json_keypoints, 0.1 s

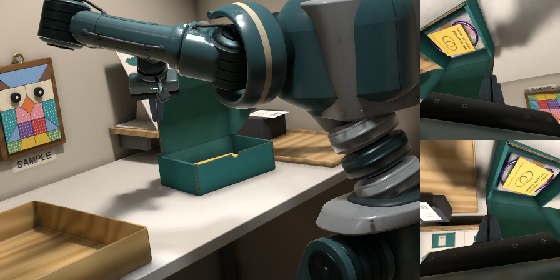R 569 -85 962, 44 29 -85, -59 81 -4, 2. L 526 187 972, 50 -18 -85, 39 92 4, 2. Base. Camera -955 792 1273, 87 -43 -23, -47 -88 -12
{"right": {"points": [515.9, -119.9, 1064.2, 575.7, -94.2, 962.7, 562.5, -76.3, 961.9]}, "left": {"points": [465.6, 208.8, 1073.9, 530.2, 197.5, 972.8, 521.5, 177.3, 971.9]}, "base": [0.0, 0.0, 0.000]}

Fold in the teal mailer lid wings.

{"right": {"points": [507.0, -103.5, 1063.1, 569.5, -86.4, 961.5, 560.6, -68.5, 961.1]}, "left": {"points": [461.6, 193.1, 1071.1, 526.3, 189.4, 969.6, 521.4, 170.1, 969.2]}}
